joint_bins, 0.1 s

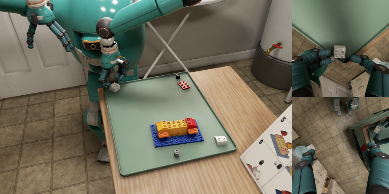R joints 135 61 -67 117 122 -98 1, 363 -80 210, 0 0 -100, 0 100 0, 126, tips 0 -75 146, 12 74 147, -12 74 147. L joints 143 69 -109 139 -76 64 62, 339 134 39, 0 0 -100, 88 -48 0, 41, tips 0 30 129, 12 -29 130, -12 -29 131. Torso joints 387. Base. Camera 1135 403 658, -75 -14 -64, -15 99 -3

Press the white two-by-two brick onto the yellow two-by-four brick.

128 128 128 128 128 128 128 255 128 128 128 128 128 128 128 128 128 125 126 126 129 123 126 131 84 128 128 128 128 128 128 128 128 128 128 128 128 128
